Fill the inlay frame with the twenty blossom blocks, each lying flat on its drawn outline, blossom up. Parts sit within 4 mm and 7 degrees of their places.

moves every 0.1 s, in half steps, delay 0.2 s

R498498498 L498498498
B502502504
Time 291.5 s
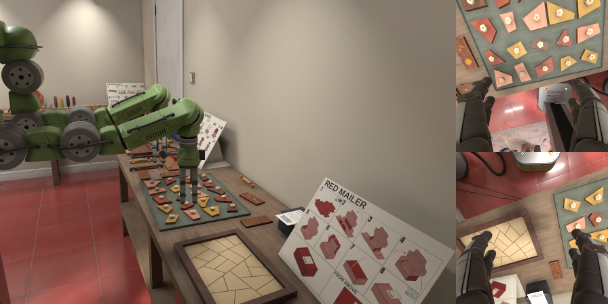C518 R472609483500600500485500599126t518426647i518574647m482574647r482426647e402563453 L432609571500600500515500401126t518574647i518426647m482426647r482574647e364568541

B507509513
B515518526
B522527539
B527535551
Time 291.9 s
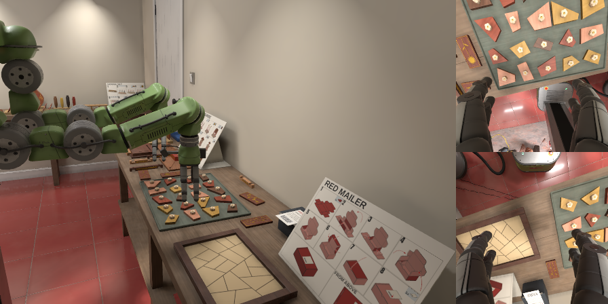C518 R474609491500600501481499598126t518426647i518574647m482574647r482426647e406563461 L430608578500600501519501402126t518574647i518426647m482426647r482574647e364568547

B531543560
B535548567
B538551572
B539552575
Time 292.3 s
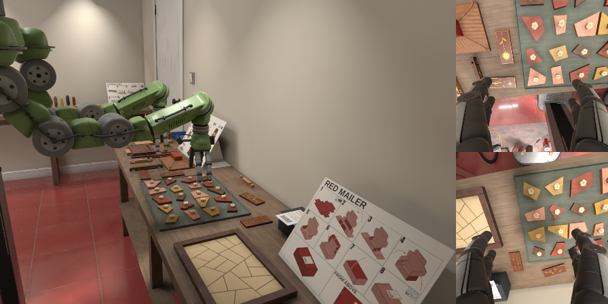C518 R479610541500600500464500593126t518426647i518574647m482574647r482426647e416562497 L421610618500600500535500407126t518574647i518426647m482426647r482574647e360568575

B538552574
B536551572
B535548567
B532542560
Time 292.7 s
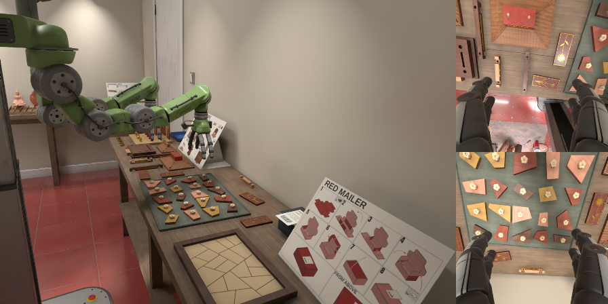C518 R469610608500600500442500582126t518426647i518574647m482574647r482426647e420563544 L394610669500600500558500418126t518574647i518426647m482426647r482574647e348568607

B526535551
B521527540
B515518527
B507509514
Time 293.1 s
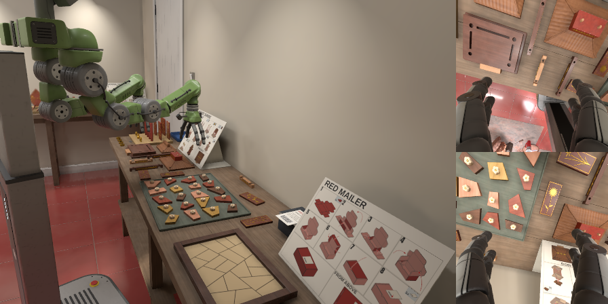C518 R456610646500600499431501573126t518426647i518574647m482574647r482426647e416563578 L373610695500600499569499427126t518574647i518426647m482426647r482574647e335568629

hold
hold
hold
hold
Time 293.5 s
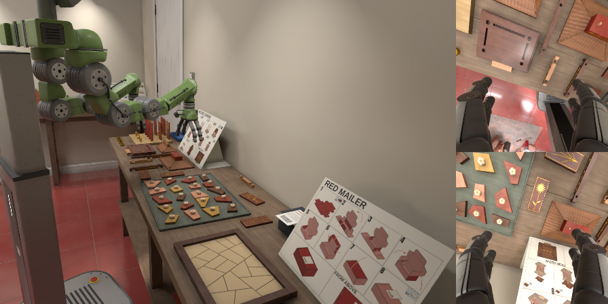C518 R455609647500600500430500572126t518426647i518574647m482574647r482426647e415563583 L371609695500600500570500428126t518574647i518426647m482426647r482574647e333568631

hold
hold
hold
hold
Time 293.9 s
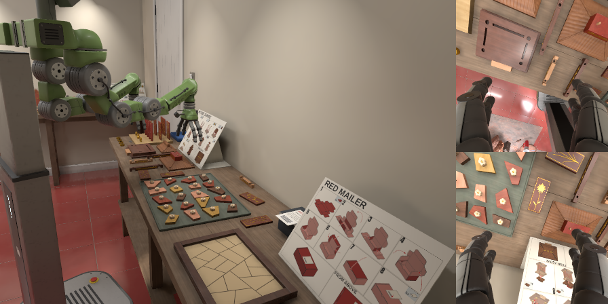C518 R455610648500600500430500572126t518426647i518574647m482574647r482426647e416562583 L371610696500600500570500428126t518574647i518426647m482426647r482574647e333568632

hold
R500498494 L498498496
R502498490t500506500i500494500m500494500r500506500 L484498507500496500500
R505498484500498500500t500512500i500489500m500489500r500511500 L467498517500490500500
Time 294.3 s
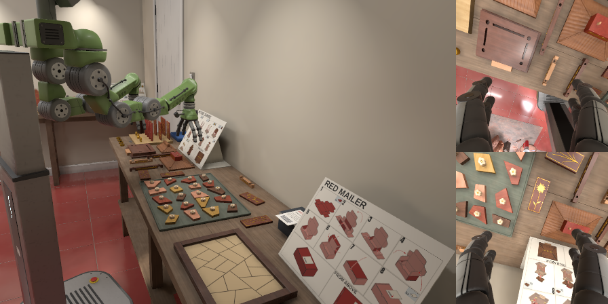C518 R455609648500600500430500572126t518426647i518574647m482574647r482426647e415563583 L371609696500600500570500428126t518574647i518426647m482426647r482574647e333568632

R505500474500496500500i500489500m500489500r500511500 L447498526500486500500
R507500464500496500500t500509499i500489499m500489499r500511499 L433498532500482500500
R509498460500496500500t500506500i500489500m500489500r500511500 L425498531500480500500
R511498460500496500500t500506500i500489500m500489500r500511500 L423498527502478500500
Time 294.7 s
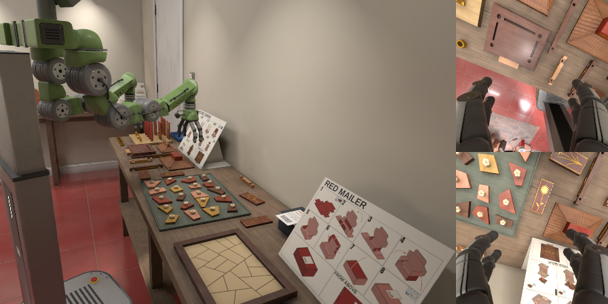C518 R456609643500600500429500570106t518438647i518561647m482561647r482439647e415564579 L361610702500600499576499436126t518574647i518426647m482426647r482574647e329567634

R511498462500496500500t500506500i500488500m500488500r500512500 L423498525502478500500e476506511
R511500462500496500500t500507500i500489500m500489500r500511500 L425498523500480502500e475506515
R511500464500496500500t500507500i500489500m500489500r500511500 L431498520500482502500
R509500464t500508500i500488500m500488500r500512500 L441498514502486500500
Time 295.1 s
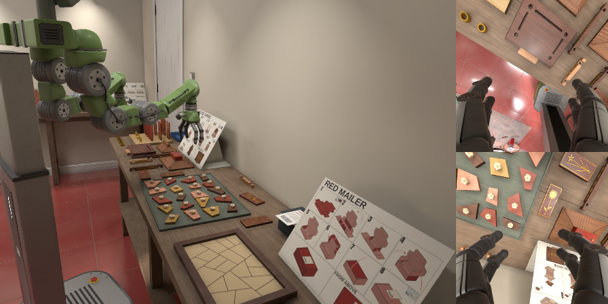C518 R459609635500600501427500568085t518446647i518547647m482547647r482453647e415566574 L344610708500600499586499449126t518574647i518426647m482426647r482574647e323568636

R511498462498496500500t500508500i500488500m500488500r500512500 L458500506502490500500
R511498462t500509500i500488500m500488500r500512500 L474498501500494502500
R511498462500496502500t500509500i500488500m500488500r500512500 L488496498
R511500462500496502500t500510500i500489500m500489500r500511500
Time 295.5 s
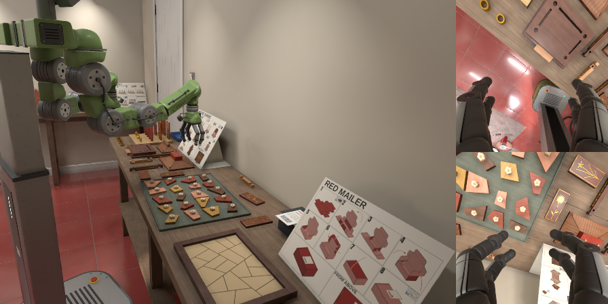C518 R462609627500600500425500566059t518458647i518533647m482533647r482467647e415567569 L334610710500600499590500456126t518574647i518426647m482426647r482574647e320568637

R511500462500496500500t500512500i500495500m500495500r500505500
R511500462500496500500t500512500i500496500m500496500r500504500
R509498462500496500500t500505500 L500498498
R509498462498496500500t500507498i500485496m500485496r500515496
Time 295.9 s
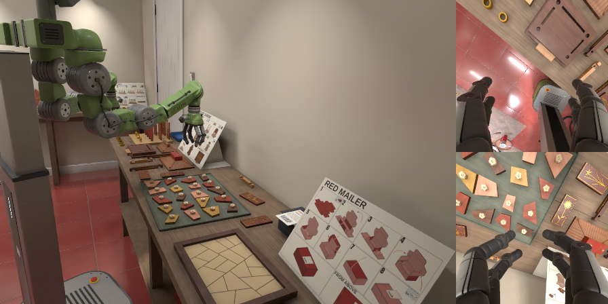C518 R464609620500600501423499563039t518470647i518525647m482525647r482475647e415568564 L334609710500600499590500456126t518574647i518426647m482426647r482574647e320567637

R509500462498496500500t500502500i500499500m500499500r500501500
R511500462500496500500t500505499i500494498m500494498r500506498
R511500462500496500500t500502501i500507502m500507502r500493502
R509502464500496500500
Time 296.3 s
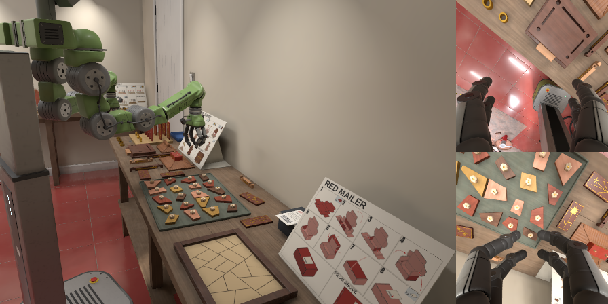C518 R466609613500600501421500561028t518475646i518519646m482519646r482481646e414569560 L334609710500600500590500456126t518574647i518426647m482426647r482574647e320567637

R509512464500496500500i500505501m500505501r500495501
R511532464500496500500
R509582466498496500500
R507626472498496500500
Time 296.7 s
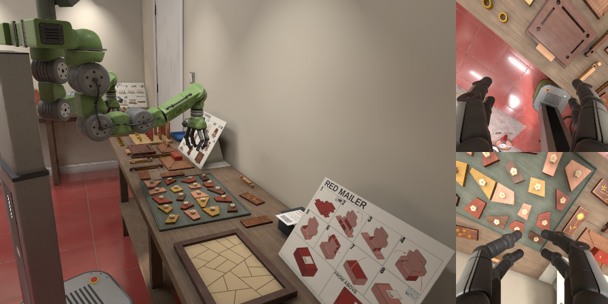C518 R469615604500600501419500558031t518476647i518523647m482523647r482477647e414572555 L334609710500600500590500456126t518574647i518426647m482426647r482574647e320567637

R505646480e489568484
R502638488
R498586494
R498528496
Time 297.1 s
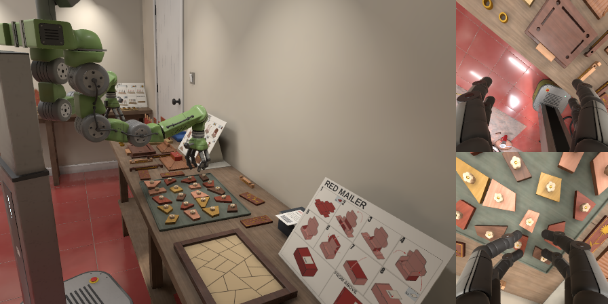C518 R470642601499600499418500557031t518477647i518524646m482524646r482476646e412585552 L334610710500600500590500456126t518574647i518426647m482426647r482574647e320568637

R498500498502500498500
hold
R500500498
hold
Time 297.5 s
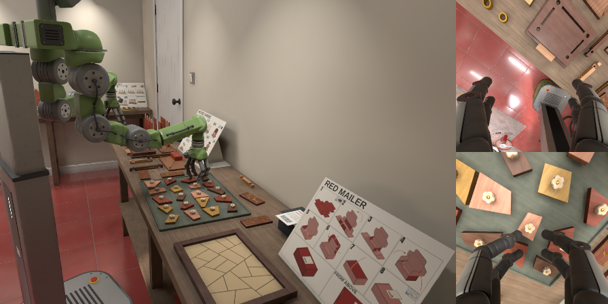C518 R470645601500600500418500557031t518477647i518524646m482524646r482476646e411587551 L334609710500600500590500456126t518574647i518426647m482426647r482574647e320568637

L500498496
R500498498
hold
hold
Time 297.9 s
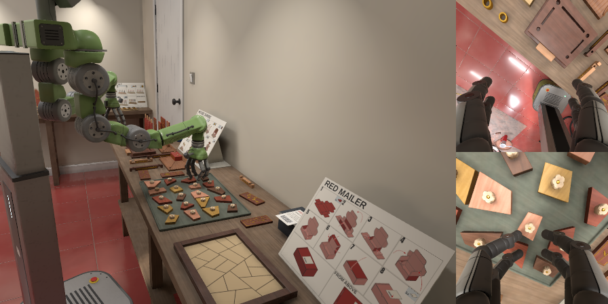C518 R470645601500600500418500557031t518477647i518524646m482524646r482476646e411587551 L334609710500600500590500456126t518574647i518426647m482426647r482574647e320568637

hold
R500518496
R502534492
R502530492
R502520496t500503500i500497500m500497500r500503500
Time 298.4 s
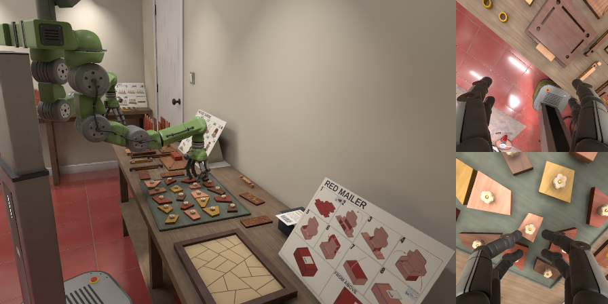C518 R470649600500600500418500557031t518477647i518524646m482524646r482476646e411589551 L334609710500600500590500456126t518574647i518426647m482426647r482574647e320568637

R500512498t500509500i500492500m500492500r500508500
R500506498t500502500i500498500m500498500r500502500
Rt500505498i500493498m500493498r500507498
Rt500503500i500497500m500497500r500503500
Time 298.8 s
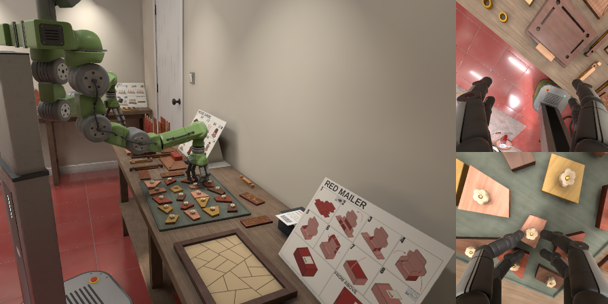C518 R471653600500600500418500557020t518482647i518519647m482519647r482481647e411590551 L334609710500600500590500456126t518574647i518426647m482426647r482574647e320568637

Ri500496500m500496500r500504500
R498500498t500498501i500502501m500497501r500503501
Rt500501500i500498500m500499500r500501500
Rt500505498i500493498m500495498r500505498
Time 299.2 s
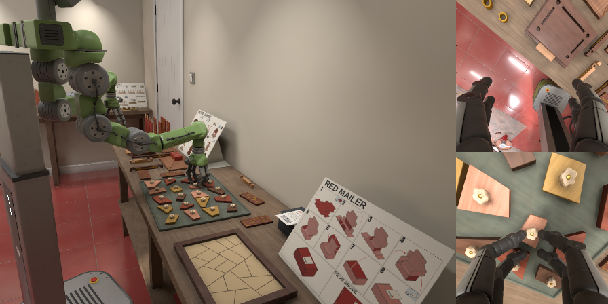C518 R471653600500600500418500557019t518483647i518518647m482515646r482485646e411590551 L334609710500600500590500456126t518574647i518426647m482426647r482574647e320568637

Rt500507498i500492498m500494498r500506498
hold
Ri500493497
hold
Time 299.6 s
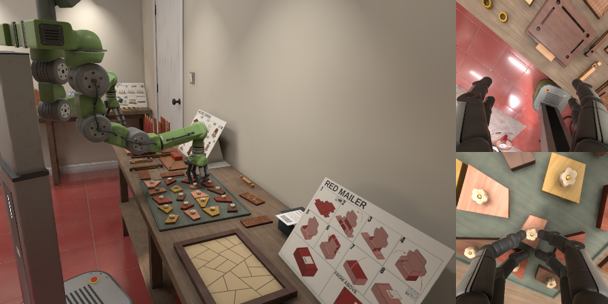C518 R471653600500600500418500557016t518484647i518516647m482510645r482490645e411590551 L334609710500600500590500456126t518574647i518426647m482426647r482574647e320568637

R500498496
Ri500493498
hold
R498498498
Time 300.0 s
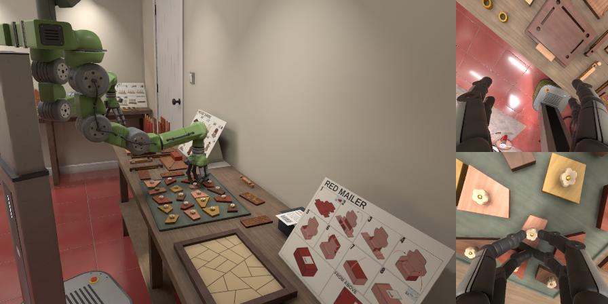C518 R471653600500600500418500557016t518484647i518516646m482509644r482491644e411590551 L334609710500600500590500456126t518574647i518426647m482426647r482574647e320568637

hold
hold
R500474498
R502452494500498500500
R507450472500488500500
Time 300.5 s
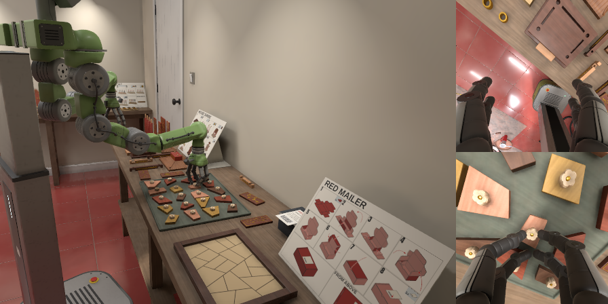C518 R471652600500600500418500557016t518484647i518516646m482509644r482491644e411589551 L334609710500600500590500456126t518574647i518426647m482426647r482574647e320568637

R516462443500478500500
R527476413500464500500
R534490389500454500500
R536500377500450502500
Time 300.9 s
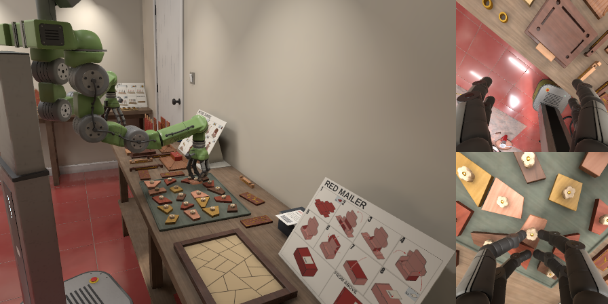C518 R475642589501600501410500543016t518484647i518516646m482509644r482491644e410587545 L334609710500600499590500456126t518574647i518426647m482426647r482574647e320568637

R539502375498448500500
R539500375498448500500
R538500377498448500500
R538500377498450500500
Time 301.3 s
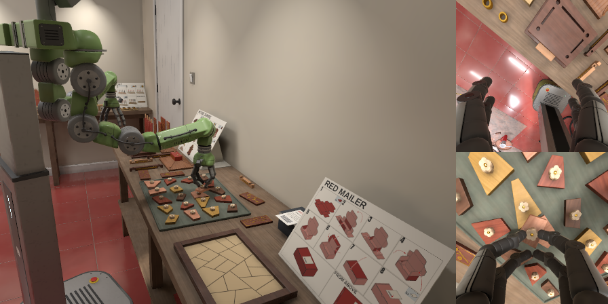C518 R482642566500600501401500510016t518484647i518516646m482509644r482491644e411585536 L334609710500600500590500456126t518574647i518426647m482426647r482574647e320568637

R538500377498450498500
R538500377498448498500
R538500377498448500500e533478465
R539498375498448500500e539474461
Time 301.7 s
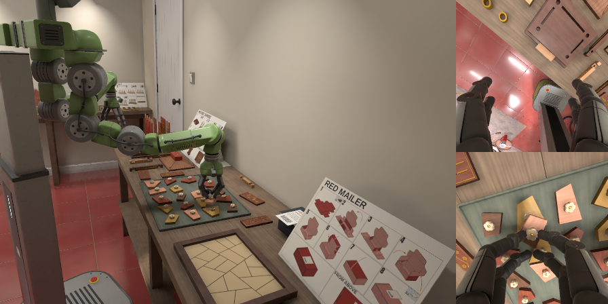C518 R492643536500600501405500468016t518484647i518516646m482509644r482491644e415583529 L334609710500600500590500456126t518574647i518426647m482426647r482574647e320568637

R538500377500448498500e542476457
R538502377500450498500e546476456
R538502379498450498500e550474452
R534504391498454498500
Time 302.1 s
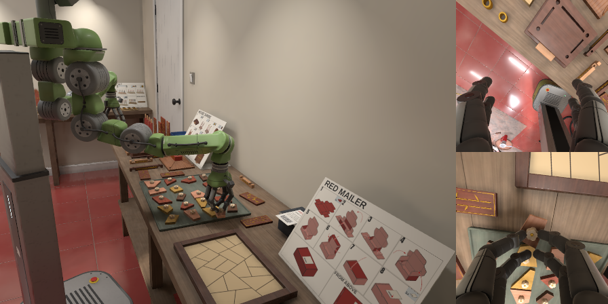C518 R501643509499600501424500434016t518484647i518516646m482509644r482491644e425577519 L334609710500600500590500456126t518574647i518426647m482426647r482574647e320567637

R527506409498462498500
R518508437498474498500
R511508462498484498500
R505504484498492498500
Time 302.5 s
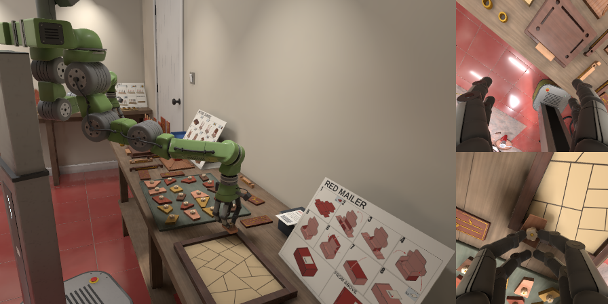C518 R507644491499600501444500417016t518484647i518516646m482509644r482491644e434572510 L334609710500600500590500456126t518574647i518426647m482426647r482574647e320567637

hold
hold
hold
hold
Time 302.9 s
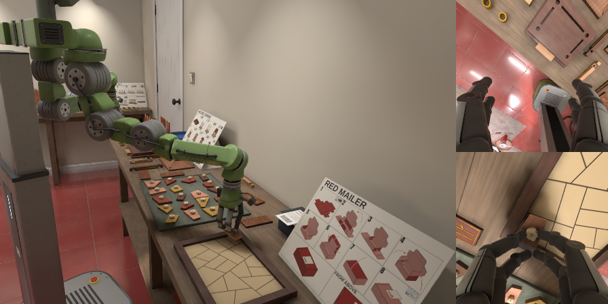C518 R508646488500600500449500414016t518484647i518516646m482509644r482491644e435572509 L334609710500600500590500456126t518574647i518426647m482426647r482574647e320567637

hold
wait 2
R498498502
hold
hold
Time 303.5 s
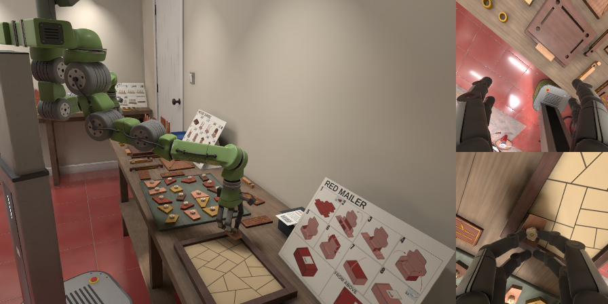C518 R508646488500600500449500414016t518484647i518516646m482509644r482491644e435572509 L334609710500600500590500456126t518574647i518426647m482426647r482574647e320567637

hold
R500506502
R502514504
R502516504
R498516500
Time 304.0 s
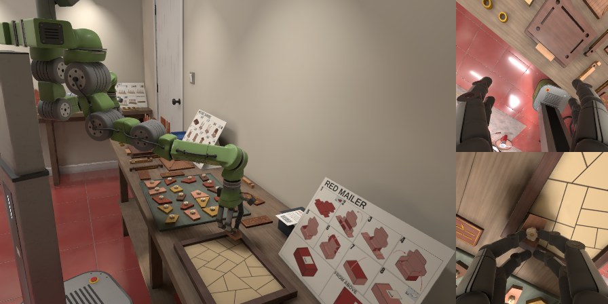C518 R508647488500600500449500414016t518484647i518516646m482509644r482491644e435573510 L334609710500600500590500456126t518574647i518426647m482426647r482574647e320567637

R498514500
R498512502
R500508502
R498506502
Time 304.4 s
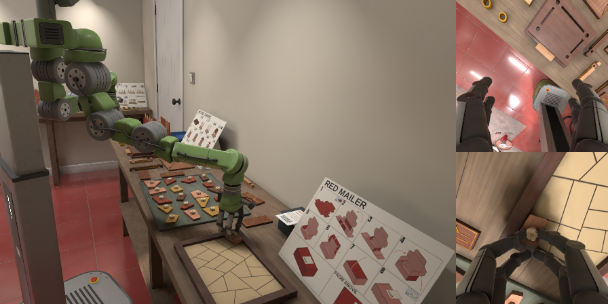C518 R509651489500600500449500414016t518484647i518516646m482509644r482491644e436574510 L334609710500600500590500456126t518574647i518426647m482426647r482574647e320567637

hold
hold
R498500502
Rt500504499i500494498
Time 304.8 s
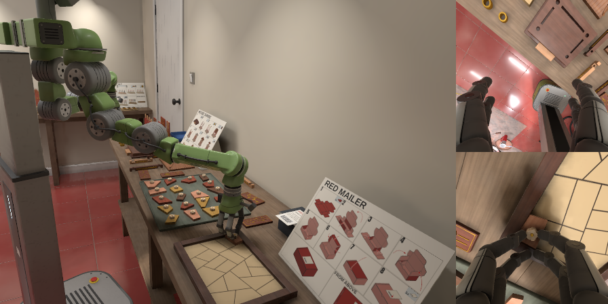C518 R509652489500600500449500414016t518485646i518516646m482509644r482491644e436574510 L334609710500600500590500456126t518574647i518426647m482426647r482574647e320567637

Rt500501500i500498500
Rt500499500i500501500m500501500r500499500
Rt500498500i500501500m500502500r500498500
Rt500498500i500502500m500503500r500497500
Rt500497500i500503500m500503500r500497500
Rt500494500i500506500m500508501r500492501
Rt500493500i500506500m500509501r500491501
R498498500t500494500i500506500m500508501r500492501
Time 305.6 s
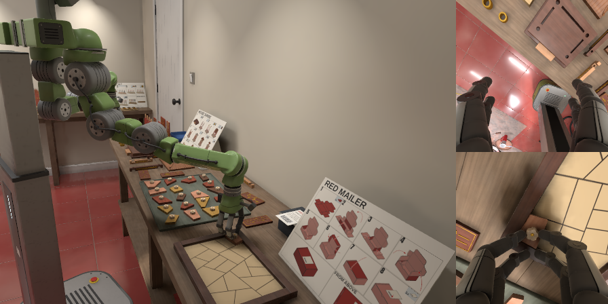C518 R509652489500600500449500414024t518480646i518520646m482514645r482486645e436574510 L334609710500600500590500456126t518574647i518426647m482426647r482574647e320567637

Rt500496500i500505500m500505501r500495501
Rt500500501i500502500m500503501r500497501
Rt500502500i500498500
hold
hold
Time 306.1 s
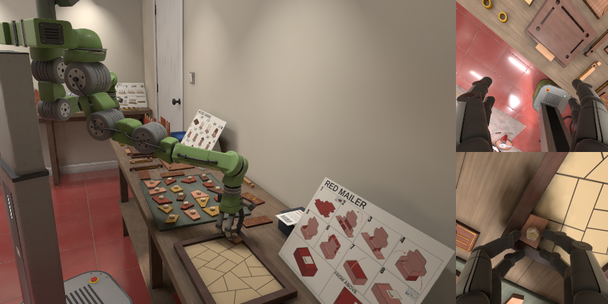C518 R509652489500600500449500414029t518477647i518523646m482521646r482479646e436574510 L334609710500600500590500456126t518574647i518426647m482426647r482574647e320567637

R498498500t500501500
R498494500
R498476500
R496456504t500498500i500501500m500502500r500498500
R485454525500502500500
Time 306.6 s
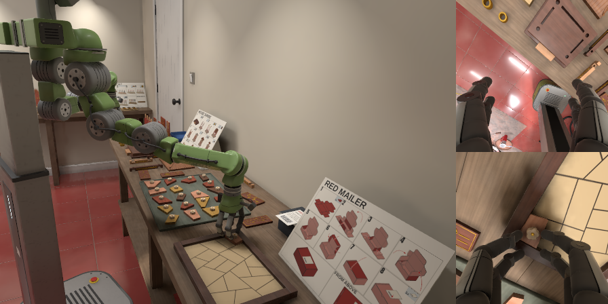C518 R509650489500600500449500414028t518478647i518523646m482521646r482479646e435574510 L334609710500600500590500456126t518574647i518426647m482426647r482574647e320567637

R474466555500504500500
R461482589500508500500
R450494614500510502500
R445498626500512502500
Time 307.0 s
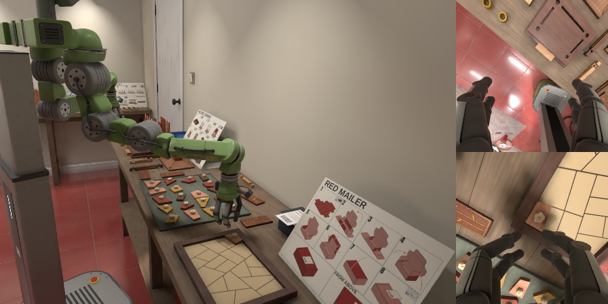C518 R502642504501600500445500416031t518476647i518523646m482523646r482477646e428575516 L334609710500600500590500456126t518574647i518426647m482426647r482574647e320567637

R445500628502512502500
R445500628502512502500e448510542 Le500502502
R445500626502512502500e455508538
R445502624502512502500e459512535
